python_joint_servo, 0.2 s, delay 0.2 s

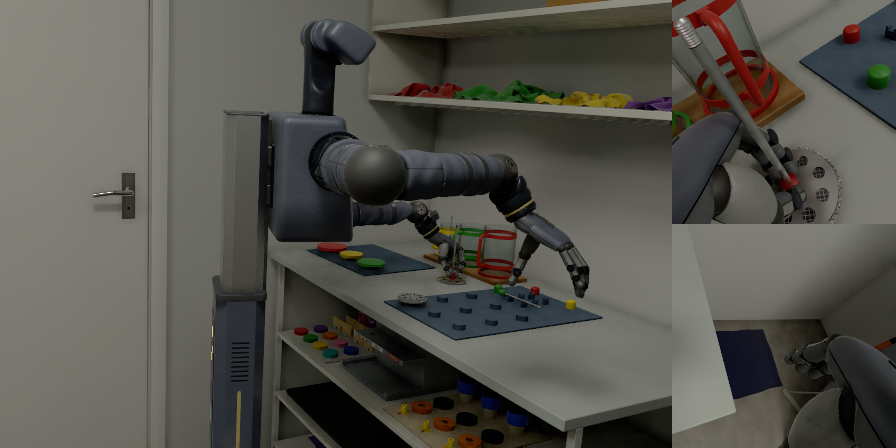R joints 69 101 -68 133 -120 73 -111, 398 -440 241, 0 0 -100, 87 -50 0, 96, tips 15 -12 123, 21 106 124, 4 106 125, -13 107 122, -28 104 102. L joints 23 45 -10 69 69 -57 -7, 589 434 25, 0 -34 -94, -100 -2 1, 8, tips 20 -36 123, 23 -59 124, 6 -59 123, -10 -42 56, -22 -42 51. Torso joints 721. Base. Camera -263 -1557 565, 23 96 -19, 97 -22 5
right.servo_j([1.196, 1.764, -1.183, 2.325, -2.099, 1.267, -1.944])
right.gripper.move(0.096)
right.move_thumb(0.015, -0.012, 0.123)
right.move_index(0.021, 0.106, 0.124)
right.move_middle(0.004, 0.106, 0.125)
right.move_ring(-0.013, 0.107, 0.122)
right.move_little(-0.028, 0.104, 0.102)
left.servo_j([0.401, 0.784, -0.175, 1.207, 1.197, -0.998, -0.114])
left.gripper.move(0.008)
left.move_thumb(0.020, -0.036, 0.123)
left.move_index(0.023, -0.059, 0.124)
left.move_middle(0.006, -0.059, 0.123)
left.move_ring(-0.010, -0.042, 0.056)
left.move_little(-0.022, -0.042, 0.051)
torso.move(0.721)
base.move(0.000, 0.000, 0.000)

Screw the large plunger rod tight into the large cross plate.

right.servo_j([1.197, 1.762, -1.181, 2.325, -2.098, 1.270, -1.944])
left.servo_j([0.741, 0.701, -0.281, 0.706, 1.418, -1.323, -0.880])
left.gripper.move(0.000)
left.move_thumb(0.016, -0.058, 0.113)
left.move_index(0.021, -0.049, 0.120)
left.move_middle(0.006, -0.049, 0.119)
left.move_ring(-0.011, -0.043, 0.056)
